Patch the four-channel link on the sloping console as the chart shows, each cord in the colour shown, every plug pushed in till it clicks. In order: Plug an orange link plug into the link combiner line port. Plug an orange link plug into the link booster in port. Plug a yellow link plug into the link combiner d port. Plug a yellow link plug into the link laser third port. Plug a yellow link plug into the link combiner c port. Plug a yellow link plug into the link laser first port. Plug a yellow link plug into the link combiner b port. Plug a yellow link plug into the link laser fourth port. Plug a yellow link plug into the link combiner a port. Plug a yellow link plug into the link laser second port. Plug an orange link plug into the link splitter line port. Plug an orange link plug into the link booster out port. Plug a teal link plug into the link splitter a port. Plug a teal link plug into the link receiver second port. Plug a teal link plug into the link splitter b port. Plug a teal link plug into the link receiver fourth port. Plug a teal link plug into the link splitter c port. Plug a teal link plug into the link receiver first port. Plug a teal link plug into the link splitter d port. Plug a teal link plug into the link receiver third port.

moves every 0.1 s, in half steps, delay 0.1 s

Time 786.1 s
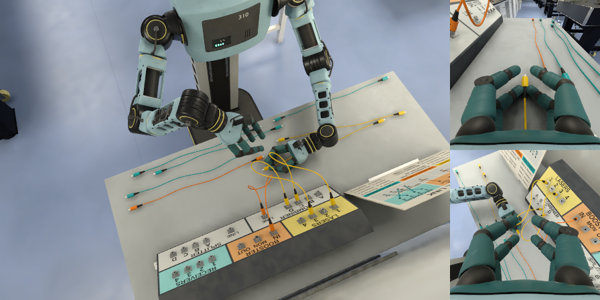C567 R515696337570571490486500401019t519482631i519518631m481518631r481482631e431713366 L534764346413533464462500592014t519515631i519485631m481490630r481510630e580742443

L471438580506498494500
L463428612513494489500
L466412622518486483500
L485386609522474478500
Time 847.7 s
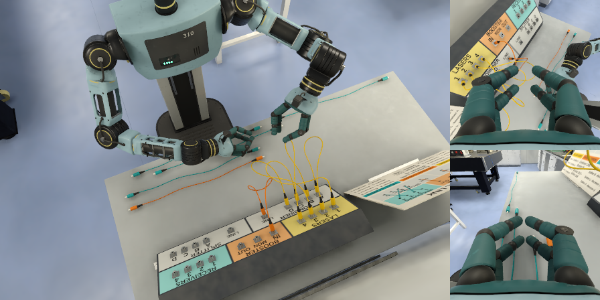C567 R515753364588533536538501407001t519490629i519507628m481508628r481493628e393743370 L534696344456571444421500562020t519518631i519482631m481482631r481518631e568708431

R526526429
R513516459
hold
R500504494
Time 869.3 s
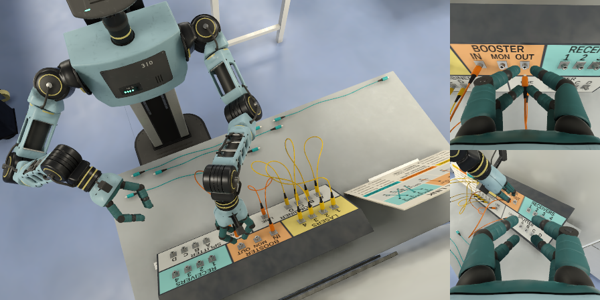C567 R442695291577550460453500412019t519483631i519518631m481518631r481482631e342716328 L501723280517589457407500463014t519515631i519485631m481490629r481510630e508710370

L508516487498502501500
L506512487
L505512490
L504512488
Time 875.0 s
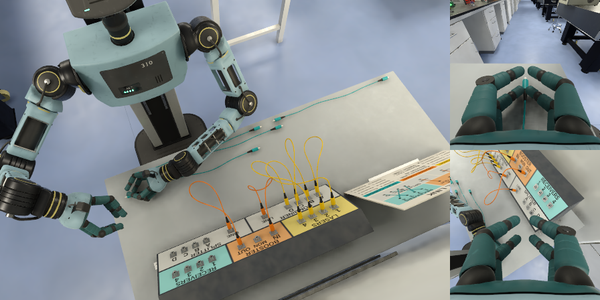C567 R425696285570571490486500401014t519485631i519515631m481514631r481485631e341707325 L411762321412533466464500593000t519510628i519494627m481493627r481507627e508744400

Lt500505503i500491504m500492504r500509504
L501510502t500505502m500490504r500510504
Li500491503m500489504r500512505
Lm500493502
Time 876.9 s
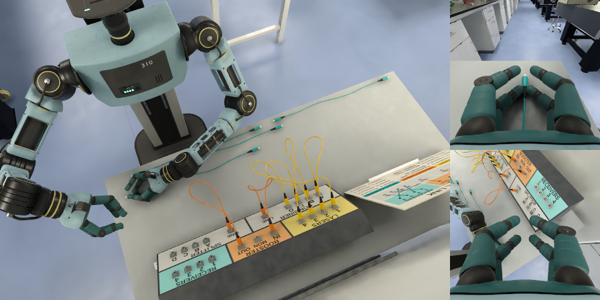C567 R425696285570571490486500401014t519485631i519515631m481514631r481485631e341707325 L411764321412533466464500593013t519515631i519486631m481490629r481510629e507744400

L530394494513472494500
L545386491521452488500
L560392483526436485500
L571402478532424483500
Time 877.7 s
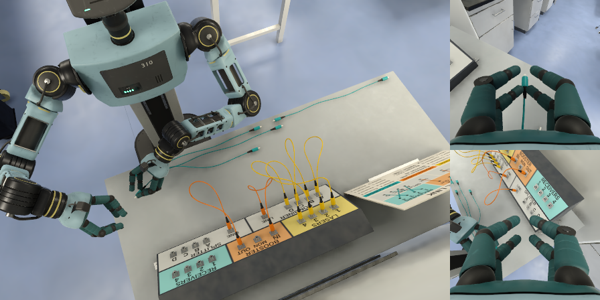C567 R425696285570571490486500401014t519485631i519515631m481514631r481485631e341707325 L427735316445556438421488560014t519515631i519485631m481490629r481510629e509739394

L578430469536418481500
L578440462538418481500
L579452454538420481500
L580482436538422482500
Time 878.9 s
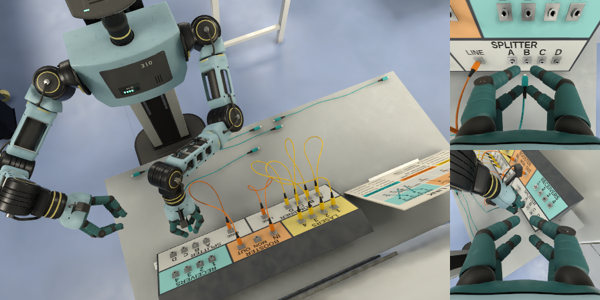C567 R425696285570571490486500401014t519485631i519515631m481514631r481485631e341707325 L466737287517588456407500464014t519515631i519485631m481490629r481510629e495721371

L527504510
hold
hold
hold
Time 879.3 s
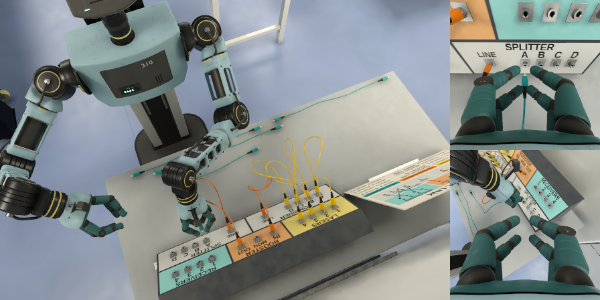C567 R425696285570571490486500401014t519485631i519515631m481514631r481485631e341707325 L474739288517588456407500463014t519515631i519485631m481490629r481510629e499723373

hold
hold
L501502497502500499500
L504506492504498501500
L504510488
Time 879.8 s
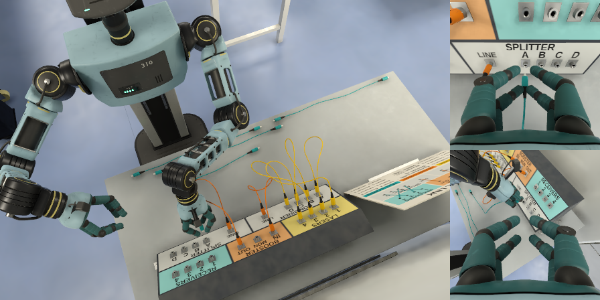C567 R425696285570571490486500401014t519485631i519515631m481514631r481485631e341707325 L474740288517588457407500463014t519515631i519485631m481490629r481510629e499723373

L504510488
L504506492503500501500
hold
L503500501
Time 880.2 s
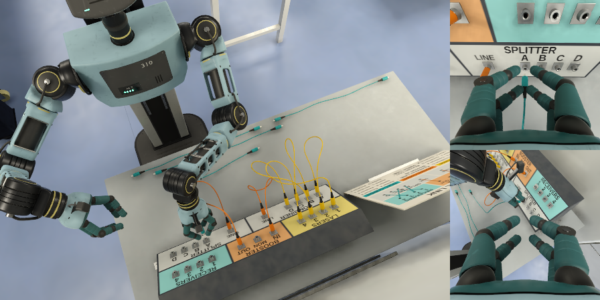C567 R425696285570571490486500401014t519485631i519515631m481514631r481485631e341707325 L475741286517590459407501463014t519515631i519485631m481490629r481510629e497721372

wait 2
L501500502
L501502497498500501500
L502506495e506494498
L506508492e503494497
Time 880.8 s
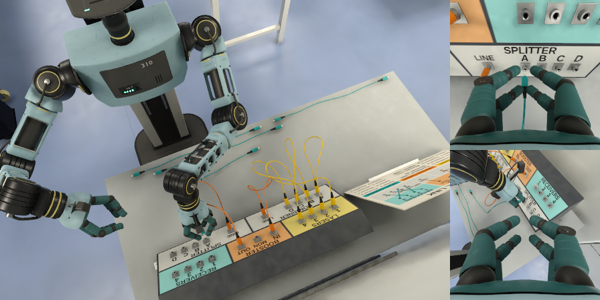C567 R425696285570571490486500401014t519485631i519515631m481514631r481485631e341707325 L475742285517590459407501463014t519515631i519485631m481490629r481510629e497721372

L507510489
L507512489
L506512487
L506512487
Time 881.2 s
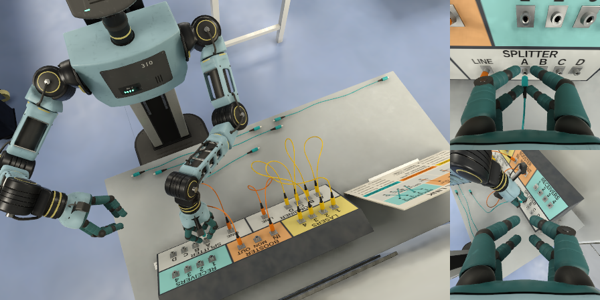C567 R425696285570571490486500401014t519485631i519515631m481514631r481485631e341707325 L476743283517590459407500463014t519515631i519485631m481490629r481510629e497720371

L508514487
L508516487
L509518484497500499500
L509518484
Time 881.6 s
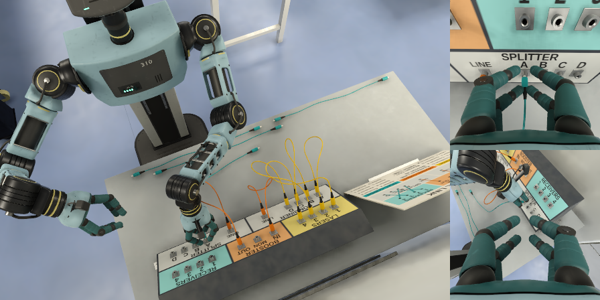C567 R425695286570571490486500401014t519485631i519515631m481514631r481485631e341707325 L476744282517590459407500463014t519515631i519485631m481491628r481510629e496720370

L508518487
hold
hold
L506506498
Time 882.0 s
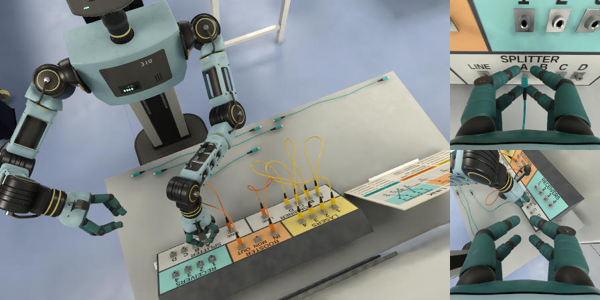C567 R425695286570571490486500401014t519485631i519515631m481514631r481485631e341707325 L476745281517590459407500463014t519515631i519485631m481490628r481509628e496719370

L504500505
L502498506
hold
hold
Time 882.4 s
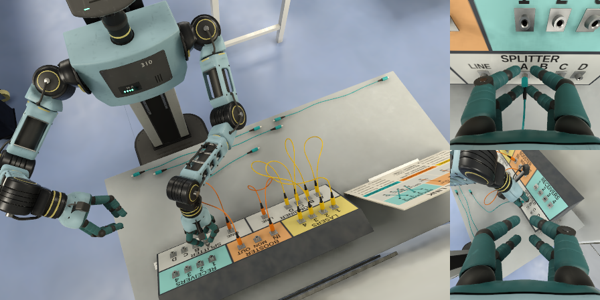C567 R425696285570571490486500401014t519485631i519515631m481514631r481485631e341707325 L476745281517589459407500463014t519515631i519485631m481490628r481510629e496720371

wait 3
L501500502500500500500m500504499r500496499
Lm500501500r500501500
Lt500502500i500498500m500498500r500502500
Lm500498500r500502500
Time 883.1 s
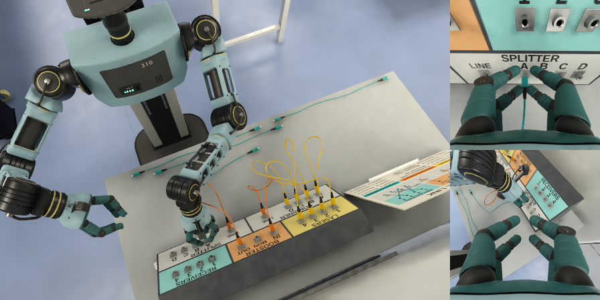C567 R425696285570571490486500401014t519485631i519515631m481514631r481485631e341707325 L476745282517589458407501463014t519515631i519485631m481490629r481511629e497720371

Lt500502500i500498500
hold
L499486511
L495462521
L467436528m500499500r500502500
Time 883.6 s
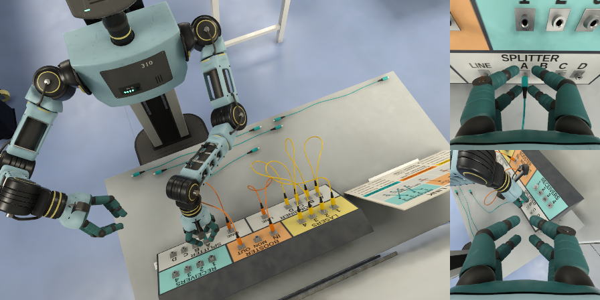C567 R425696285570571490486500401014t519485631i519515631m481514631r481485631e341707325 L476744282517589458407501463018t519517631i519483631m481488629r481512629e497720371

L428416529i500499500m500497501r500504501
L399404537496508499500m500496501r500504501e461466473
L390392555490520497500m500496501r500504501e472472480
R506500511 L406384577483534495500m500497501r500503501
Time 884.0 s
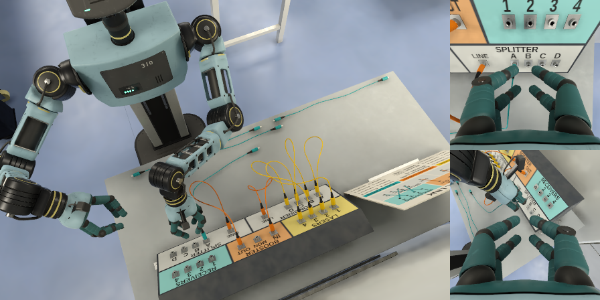C567 R425696285570571490486500401014t519485631i519515631m481514631r481485631e341707325 L465731287516589457406500465019t519517631i519483631m481485630r481515630e493718369

R519506525499496498500 L428376597479548495500
R542514547500492494500 L464372599476560498500m500498501e547486507
R563526571501486489500 L503374588477570502500e588468516
R581534593502482487500 L556392570480578503500e634454538
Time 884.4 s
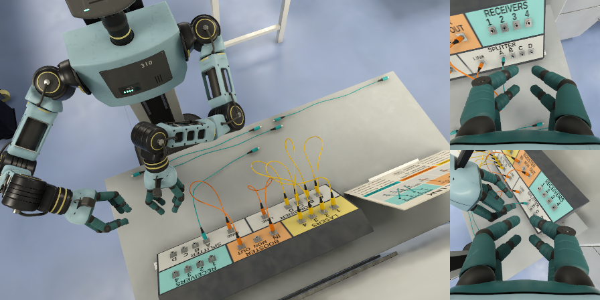C567 R429697290572569492488500401014t519485631i519515631m481514631r481485631e341708325 L453711300505582443400499491019t519518631i519482631m481483631r481517631e495716368

R592540608503480484500 L609420551482582504500e654476572
R599542614503478484500 L649446539483582506500e645498596
R601542620504478482500 L665464532483578506500
R601544620504478482500 L653474525483568506500
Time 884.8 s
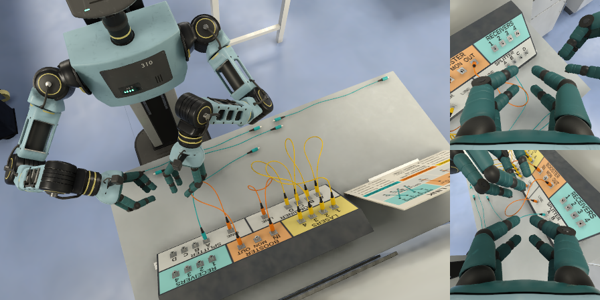C567 R442703304577564499497502400014t519485631i519515631m481514631r481485631e344715326 L466699308480577439404499529019t519518631i519482631m481482631r481518631e517712377

R601544620504476482500 L623482519487554505500
R600546618504476480500 L582488512491536503500
R599548616502476480500 L544494506
R600552611502476480500
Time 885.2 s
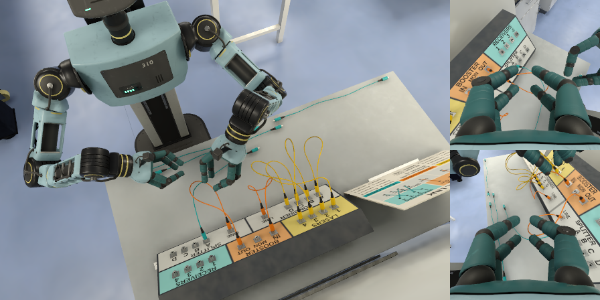C567 R461711325582555512512503401014t519485631i519515631m481514631r481485631e353724328 L488696311457571444420500560019t519518631i519482631m481482631r481518631e528714389

R600556611502476480500 L505498502
R602562606504476480500
R603570602504476480500
R602580594504476480500
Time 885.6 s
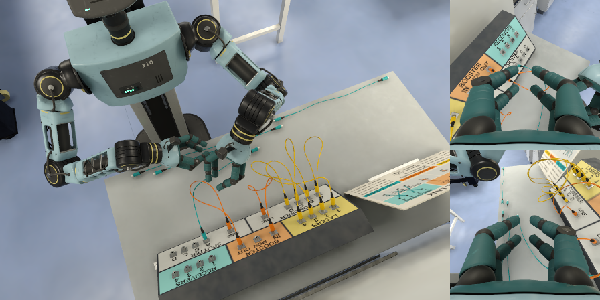C567 R478720343585546524525503403014t519485631i519515631m481515631r481485631e363733332 L490696311456571444421500562019t519518631i519482631m481482631r481518631e529714390

R600590586504476480500
R589602575502478480500
R574614561501482485500
R550612542501488489500
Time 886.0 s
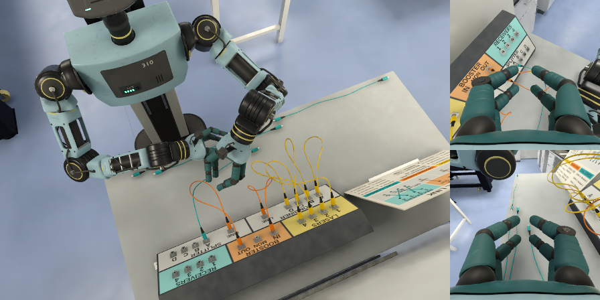C567 R494734356586536536539501408014t519485631i519515631m481515631r481485631e374740340 L490696311456571444421500562019t519518631i519482631m481482631r481518631e529714390

R525596523
R508568510
R499540504
hold
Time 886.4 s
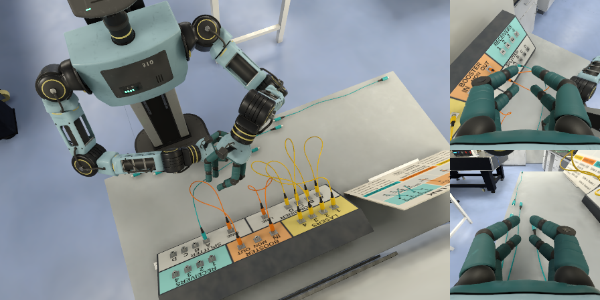C567 R499749361586533540542500409014t519485631i519515631m481515631r481485631e377745346 L490696311456571444421500562019t519518631i519482631m481482631r481518631e529714390

hold
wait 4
R497498499 L496500501
hold
R496498499 L494500502
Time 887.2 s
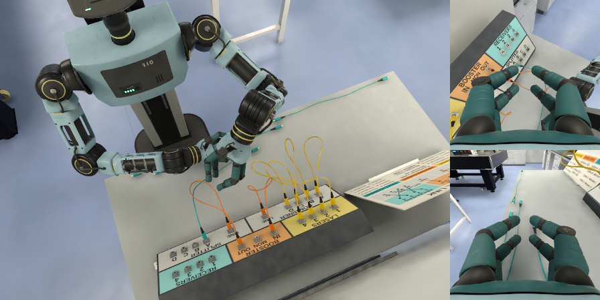C567 R499750361586533540542500409014t519485631i519515631m481515631r481485631e376745347 L490696311456571444421500562019t519518631i519482631m481482631r481518631e529714390

hold
hold
hold
L498498501 B500501500
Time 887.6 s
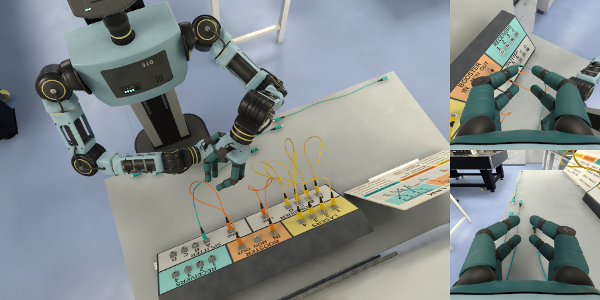C567 R498750360586533540542500409014t519485631i519515631m481515631r481485631e376745347 L489696311456571444421500562019t519518631i519482631m481482631r481518631e529714390

B500509500
B501523500
B502535500
R510502505 B502538500
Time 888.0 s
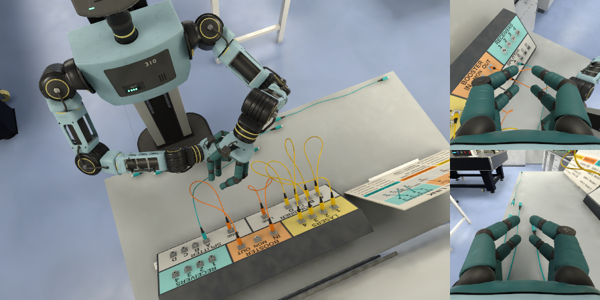C567 R503750362586532540542500409014t519485631i519515631m481515631r481485631e380745348 L494696313457571444421500562019t519518631i519482631m481482631r481518631e533714391

B501532500
B501518500
hold
hold
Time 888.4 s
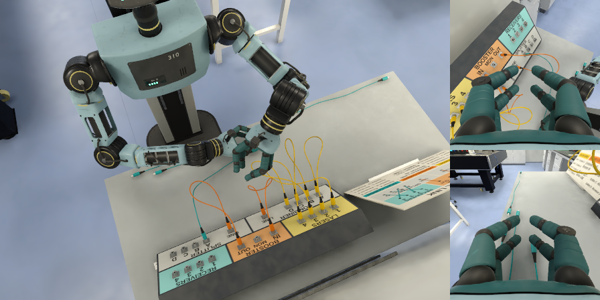C567 R516750367585534540542500409014t519485631i519515631m481515631r481485631e393745353 L507696317456570444421499562019t519518631i519482631m481482631r481518631e545714396

hold
hold
hold
hold
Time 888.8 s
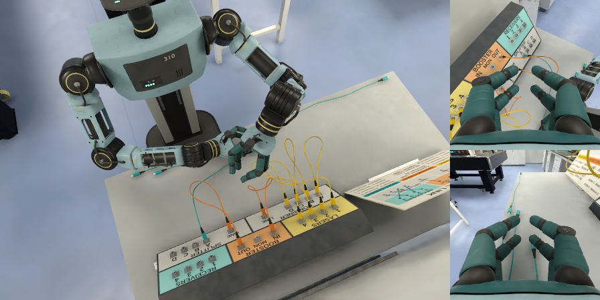C567 R515750366586533540542500409014t519485631i519515631m481515631r481485631e392745353 L506696317456571444421500562019t519518631i519482631m481482631r481518631e545714396

hold
hold
hold
hold
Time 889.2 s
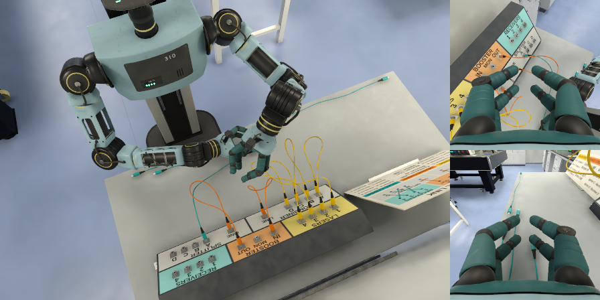C567 R515750366586533540542500409014t519485631i519515631m481515631r481485631e393745353 L506696317456571444421500562019t519518631i519482631m481482631r481518631e545714396

R498476501
R497460497
R499484484
R503526472499500498500
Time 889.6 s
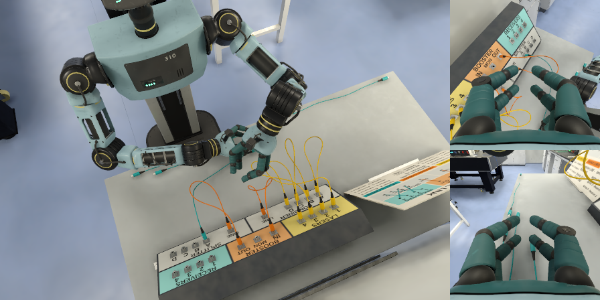C567 R515747366586533540542500409014t519485631i519515631m481515631r481485631e393745352 L506696317456570444421500562019t519518631i519482631m481482631r481518631e545714396

R505558471
R504566475
R501550485
hold
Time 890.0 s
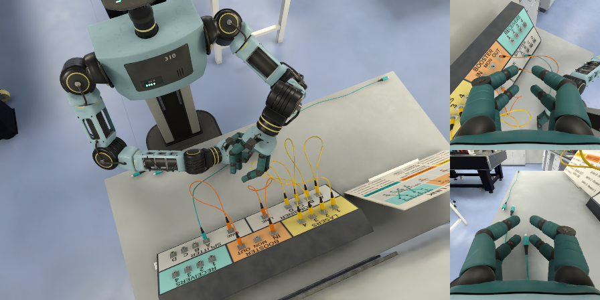C567 R516755361586533540542500409014t519485631i519515631m481515631r481485631e393745353 L506696317456571444421500562019t519518631i519482631m481482631r481518631e545714396

hold
hold
hold
hold
R503512503500498500500
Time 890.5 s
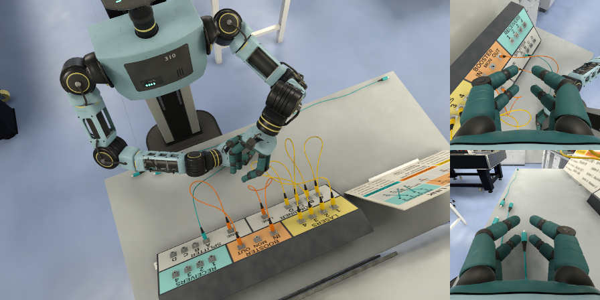C567 R516757360586533540542500409014t519485631i519515631m481515631r481485631e393746353 L506696317456571444421500562019t519518631i519482631m481482631r481518631e545714396

R506524504500496500500
R506530504
R503528503
R501524502
